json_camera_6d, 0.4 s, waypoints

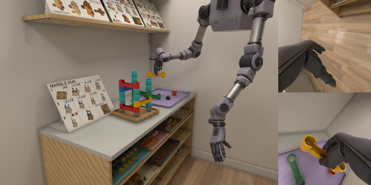R 156 -168 1781, 0 97 24, -4 -24 97, 22, tips 15 27 124, 22 64 125, 5 63 125, -12 43 56, -28 40 51. L 447 322 1036, 50 86 0, 76 -44 49, 96, tips 15 12 123, 26 -105 124, 5 -106 125, -16 -106 122, -40 -102 103. Base. Camera 1224, 0 -97 -24
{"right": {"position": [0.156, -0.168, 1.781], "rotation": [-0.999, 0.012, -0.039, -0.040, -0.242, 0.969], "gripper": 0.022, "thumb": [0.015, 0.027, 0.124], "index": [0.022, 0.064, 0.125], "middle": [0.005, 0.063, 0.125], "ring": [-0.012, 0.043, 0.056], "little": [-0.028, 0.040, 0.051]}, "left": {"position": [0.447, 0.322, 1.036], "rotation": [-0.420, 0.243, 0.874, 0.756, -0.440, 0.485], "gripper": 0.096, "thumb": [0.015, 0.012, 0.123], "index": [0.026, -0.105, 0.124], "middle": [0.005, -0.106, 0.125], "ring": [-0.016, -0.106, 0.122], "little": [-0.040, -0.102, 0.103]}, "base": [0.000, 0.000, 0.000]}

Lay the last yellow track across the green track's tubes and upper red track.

{"right": {"position": [0.086, -0.203, 1.648], "rotation": [-0.917, 0.095, -0.388, -0.399, -0.219, 0.890], "gripper": 0.007, "thumb": [0.017, 0.046, 0.118], "index": [0.021, 0.056, 0.123], "middle": [0.005, 0.052, 0.121], "ring": [-0.012, 0.042, 0.056], "little": [-0.027, 0.040, 0.051]}, "left": {"position": [0.447, 0.322, 1.036], "rotation": [-0.420, 0.243, 0.875, 0.756, -0.440, 0.485], "gripper": 0.096, "thumb": [0.015, 0.012, 0.123], "index": [0.026, -0.105, 0.124], "middle": [0.005, -0.106, 0.125], "ring": [-0.016, -0.106, 0.122], "little": [-0.040, -0.102, 0.103]}, "base": [0.000, 0.000, 0.000]}
